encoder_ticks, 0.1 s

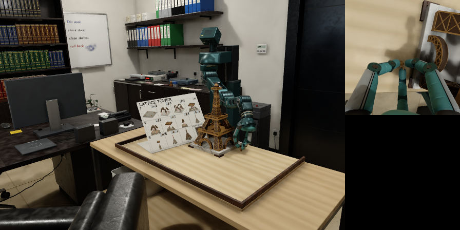R joints -58 66 39 -5 -65 167, 468 534 43, 20 -12 -97, -40 -92 4, 14, tips 0 -16 153, 13 8 152, -13 8 152. Torso joints 469. Base. Camera 1635 1259 594, -65 -71 -26, -73 69 -4
1391,2801,2486,1990,1307,3943,14,0,-16,153,13,8,152,-13,8,152,469,0,0,2048

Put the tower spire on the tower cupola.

1391,2801,2487,1990,1306,3943,7,0,-11,153,10,6,153,-10,6,153,469,0,0,2048
